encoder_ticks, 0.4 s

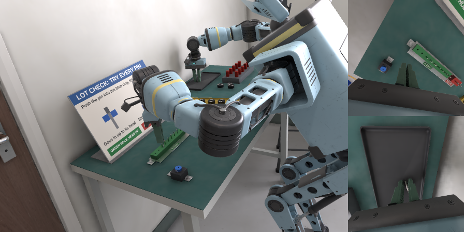R joints 127 26 -101 57 98 -84 -74, 674 -241 16, 1 0 -100, 97 24 1, 12. L joints 104 89 -57 115 95 -103 52, 395 480 102, -1 0 -100, 44 -90 -1, 3. Torso joints 304. Base. Camera -161 1093 575, 56 -71 -44, -82 -55 -16
3498,2341,898,2696,3159,1097,1212,12,3235,3062,1394,3354,3134,880,2640,3,304,0,0,2048

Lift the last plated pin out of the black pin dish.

3497,2342,897,2698,3158,1100,1213,12,3263,2934,1351,3283,3078,876,2729,0,304,0,0,2048
